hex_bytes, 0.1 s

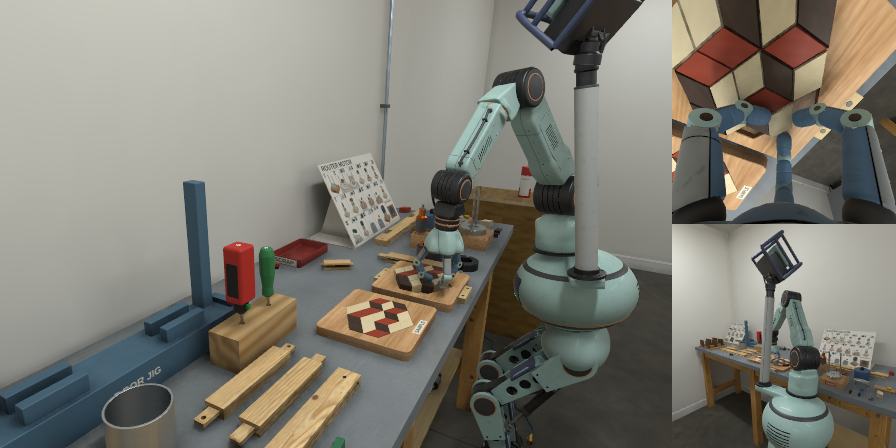R 274 451 1003, -2 100 3, 87 3 -49, 26, tips 0 -25 133, 16 9 133, -17 10 133. Base. Camera 487, 1 29 96, 100 -2 0

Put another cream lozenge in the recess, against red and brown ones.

800800800800800800EBE8008008008008008007F280780C800800800
